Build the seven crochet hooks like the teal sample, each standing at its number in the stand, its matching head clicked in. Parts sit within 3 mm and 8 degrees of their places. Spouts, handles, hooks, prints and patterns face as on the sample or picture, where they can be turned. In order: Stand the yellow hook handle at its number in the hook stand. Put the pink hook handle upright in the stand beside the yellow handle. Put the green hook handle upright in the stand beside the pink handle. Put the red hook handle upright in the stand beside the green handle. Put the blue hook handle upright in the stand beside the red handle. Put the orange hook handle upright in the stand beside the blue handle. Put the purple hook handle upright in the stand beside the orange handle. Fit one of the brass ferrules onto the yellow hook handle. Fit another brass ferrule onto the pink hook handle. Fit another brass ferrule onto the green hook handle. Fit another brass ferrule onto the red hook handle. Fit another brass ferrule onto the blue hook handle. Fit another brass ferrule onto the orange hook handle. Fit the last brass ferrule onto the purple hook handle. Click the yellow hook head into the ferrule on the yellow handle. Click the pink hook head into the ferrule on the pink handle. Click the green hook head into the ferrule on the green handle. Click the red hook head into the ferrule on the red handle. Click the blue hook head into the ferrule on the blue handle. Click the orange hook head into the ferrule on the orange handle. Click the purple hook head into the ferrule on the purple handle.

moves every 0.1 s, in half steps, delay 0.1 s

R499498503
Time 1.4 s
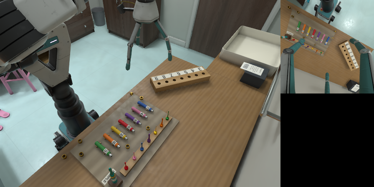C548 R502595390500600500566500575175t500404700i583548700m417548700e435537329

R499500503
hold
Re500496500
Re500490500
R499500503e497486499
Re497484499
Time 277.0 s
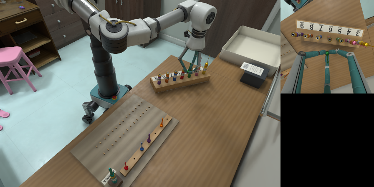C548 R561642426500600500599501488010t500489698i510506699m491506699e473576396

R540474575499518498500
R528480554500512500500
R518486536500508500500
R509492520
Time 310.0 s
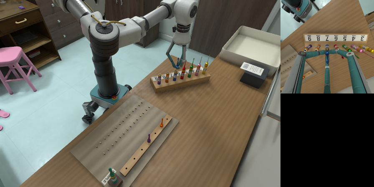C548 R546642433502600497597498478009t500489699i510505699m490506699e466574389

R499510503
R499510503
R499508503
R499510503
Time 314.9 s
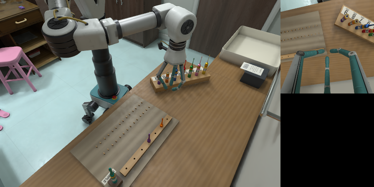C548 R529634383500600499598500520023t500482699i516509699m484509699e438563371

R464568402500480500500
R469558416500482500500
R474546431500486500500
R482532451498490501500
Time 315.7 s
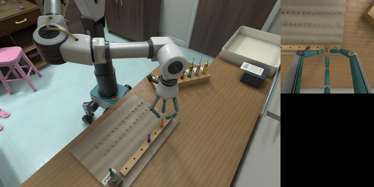C548 R522651359500600500593500536023t500482699i516509699m484509699e430568369

hold
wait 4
R500512504
R499528503
R499554503
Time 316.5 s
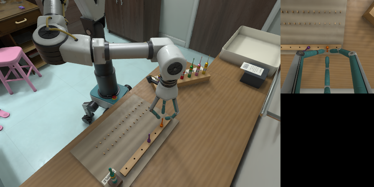C548 R521651359500600500593500536023t500482699i516509699m484509699e430568369

R500568500
R499574503
R500572504
R499554503
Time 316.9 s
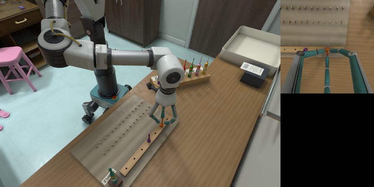C548 R521660359499600500593500536023t500482699i516509699m484509699e432572371

R499536503
R499516503
hold
hold
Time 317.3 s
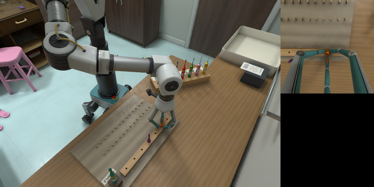C548 R521670359500600500593500536023t500482699i516509699m484509699e432576372

hold
Rt500503500i498499500m502499500
Rt500505500i496498500m503498500
Rt500505500m503498500
Rt500505500i496498500m503498500
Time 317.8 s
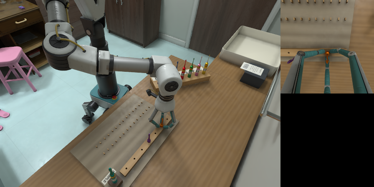C548 R521670359500600500593500536018t500485699i514508699m486508699e432576372

Rt500505500i496498500m503498500
Rt500501500i496498500m504498500
R499498503t500504498i496497498m504498498
Rt500509496i489494495m511494495
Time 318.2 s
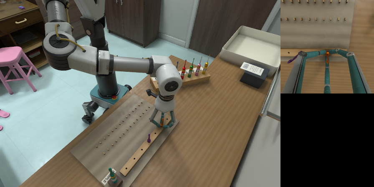C548 R521670359500600500593500536012t500488700i511506700m488507700e432576372

Rt500514495i483490493m516491493
Ri483490492m516490493
Ri483490493
hold
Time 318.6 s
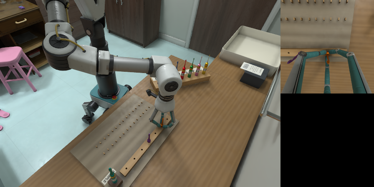C548 R521670359500600500593500536010t500490699i510506699m489506699e432576372

hold
R499486503e499488498
R499472503
R500448506500504500500
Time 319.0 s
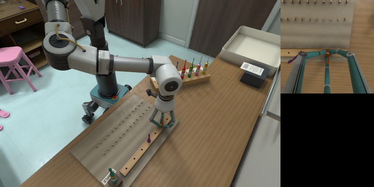C548 R521669359500600500593500536010t500490699i510506699m489506699e432576372

R503428514500510500500m517491494
R506408534500518500500
R511398558500522500500
R515406588500526500500
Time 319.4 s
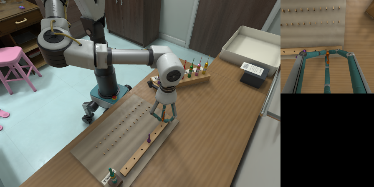C548 R522658361500600500595500530010t500490699i510506699m489506699e431571371

R521420609500528500500
R523442626500530500500e525488504
R525456631500530500500
R524468636501528502500
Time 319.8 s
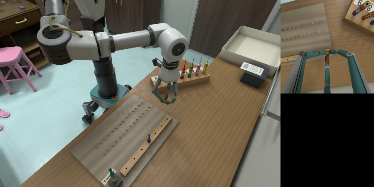C548 R525645379500600500599500515010t500490699i510506699m489506699e433568370

R525476638501528502500
R526478640503528501500
R526480640502530499500
R524480636500530500500
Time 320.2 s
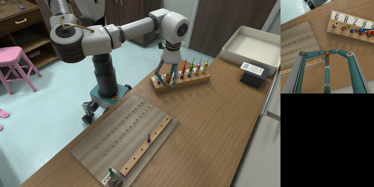C548 R529642401500600500600500499010t500490699i510506699m489506699e441569373

R524480630500528500500e562508530
R521482614500524500500
R518484596502520499500t500511496i483491493m517491493
R510490569502514499500
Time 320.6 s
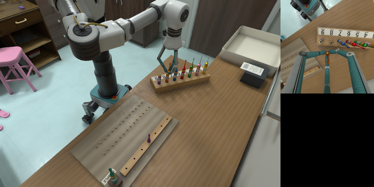C548 R533639422500600500599500483010t500490699i510506699m489506699e451571378

R506492545
R503494525500504500500
hold
hold
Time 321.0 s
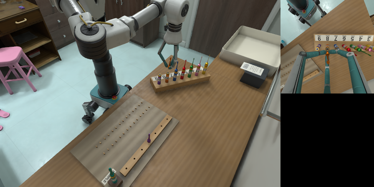C548 R534638429500600500598500478010t500490699i510506699m489506699e456572381

hold
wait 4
R500506504499500498500t500517493i475487488m525487488
R498514505497500497500t500519493i473486487m527486487
R496522506
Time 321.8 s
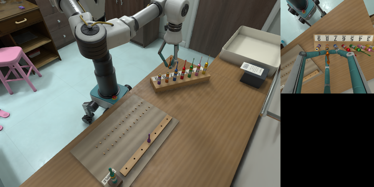C548 R534638429500600500598500478009t500490698i510506699m489506699e456572381

R496522506495500498500m527486487
R495520504497500497500i472485486
R498518505497500497500
R497514503
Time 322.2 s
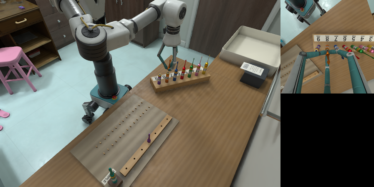C548 R534642430502600498598498478009t500491698i510506699m489507699e456574382

R499512503
R499510503
R499510503
R499508503
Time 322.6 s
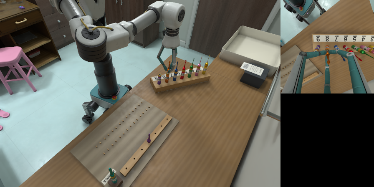C548 R534644430503600497597497478009t500491698i510506699m489506699e455575382

R499510503
R499510503
R499512503
R499514503
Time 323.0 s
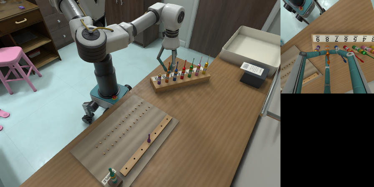C548 R534646430503600497597497478009t500491698i510506699m489506699e455576382

R499516503t500517493i472486486m528486486
R499516503
R499516503
hold
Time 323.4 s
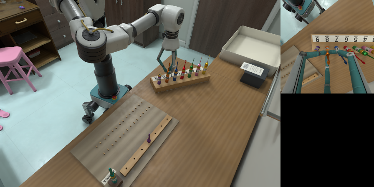C548 R534648430503600497597497478009t500491698i510506699m489506698e455577382

hold
R497504503t500513496i479490491m521489491
R496502501t500504499i493496498m507496498
R498500501t500499500i501500500m499500500
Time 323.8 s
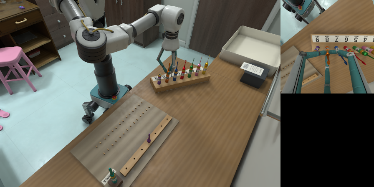C548 R534648430503600497597497478009t500491698i510506699m489507698e455577382

R498498501t500499500m499501500
R499498503t500498500i501501500m499501500
Rt500498500i501501500m499501500
Rt500497500i502502500m498501500
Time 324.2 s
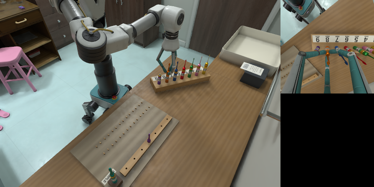C548 R534648430503600497597497478014t500488698i512507699m487508699e455577382

hold
Rt500497500i502501500
Rt500497500i502501500
R499490503t500497501m499500501
R499480503t500498501
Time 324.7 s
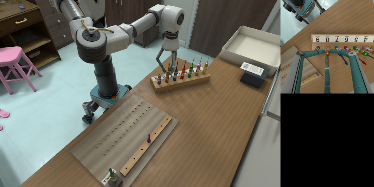C548 R534648430503600497597497478021t500484698i515509699m485509699e455577382

R499462503t500498501
R499440503i501500501e503468490
R501414502500496500500
R500388500500490500500
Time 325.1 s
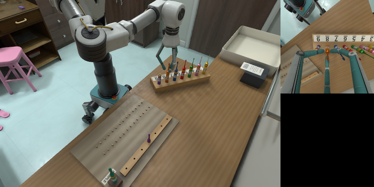C548 R534643430503600497597497478023t500482700i516510699m484509700e455575382

R497372492500486500500
R491366480499482503500m500501500
R483380453499482503500
R474406422501480502500
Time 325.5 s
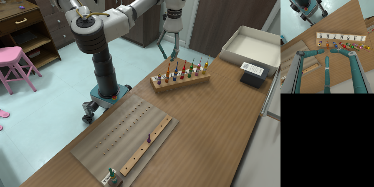C548 R533621427503600497599497486024t500481700i516510700m484509700e456565380

R465446398501480502500
R458486381501480502500e417484460
R457518377501480502500e412498464
R460542378501482502500e414506470
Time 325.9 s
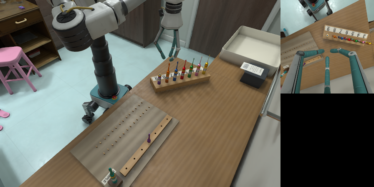C548 R528613410502600498600498497024t500481700i516510700m484510700e447559374

R461554382501482502500
R462560384498482501500
R460564385498480501500
R460564385498480501500
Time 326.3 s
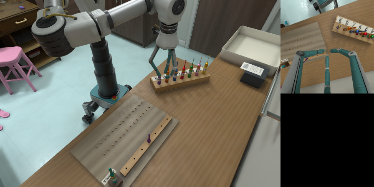C548 R522622390501600499600499508024t500481700i516510700m484510700e434561369

R460566385501480502500
R462564384500480500500
R462564384498480501500
R460564385498480501500e464506496
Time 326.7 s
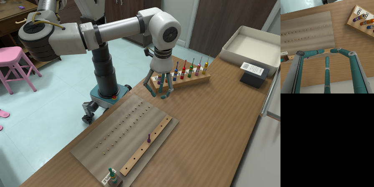C548 R516633371501600500598499520024t500481700i516510700m484510700e424563367

R460562387498480501500
R462562390500482500500
R465556400500484500500
R470548413500486500500
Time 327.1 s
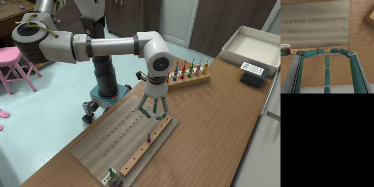C548 R510644352500600500595500530024t500481700i516510700m484510700e419564367

R478534434498488501500
R484524457498492501500
R489512476
hold
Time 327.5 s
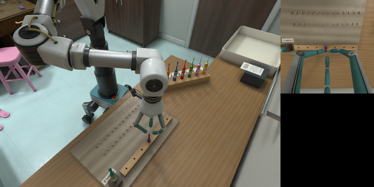C548 R506651340500600501593500536024t500481700i516510700m484510700e418566367

hold
hold
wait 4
R501512502
R501528502
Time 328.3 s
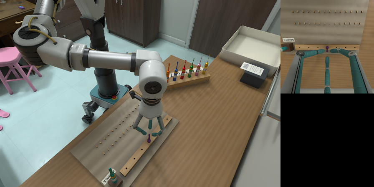C548 R506651339500600500593500537024t500481700i516510700m484510700e418567367

R499552503
R499568503
R497576503
R499572503
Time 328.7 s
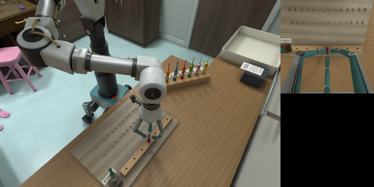C548 R506659339500600500593500536024t500481700i516510700m484510700e419569368

R499554503e511516507
R499536503
hold
hold
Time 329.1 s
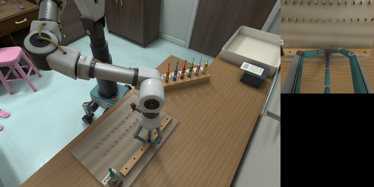C548 R506669339500600500593500537024t500481700i516510700m484510700e421573369

hold
hold
Rt500505500i495497500m505497500
hold
R499498503t500505500i495497500m505497500
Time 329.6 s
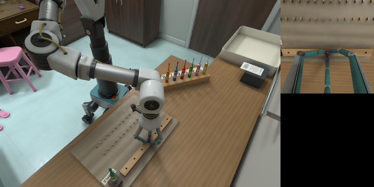C548 R506670339500600500593500537022t500483700i516509700m485509700e422573369

Rt500505500i495497500m505497500
Rt500505500i495497500m505497500
Rt500502499i497498499m503498499
Rt500507497i490495496m509494496
Rt500512495i484491493m515491493
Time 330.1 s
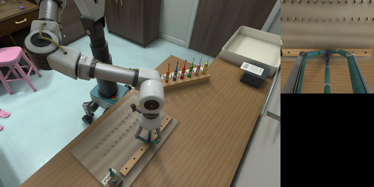C548 R506670339500600500593500536012t500488700i512507701m490507701e421573369

Rt500514494i481489491m518489491
hold
Ri482489492
Rt500513496
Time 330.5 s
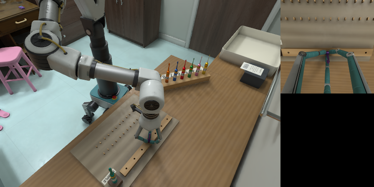C548 R506670339500600500593500536010t500489699i510506700m491506700e421573369

hold
hold
R499486503
R500472504
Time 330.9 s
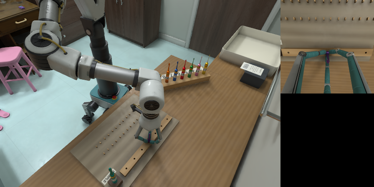C548 R506670339500600500593500536010t500489699i510506700m491506699e422573369

R501448508500504500500
R503430520500508500500
R509418548500514500500
R514416580500520500500
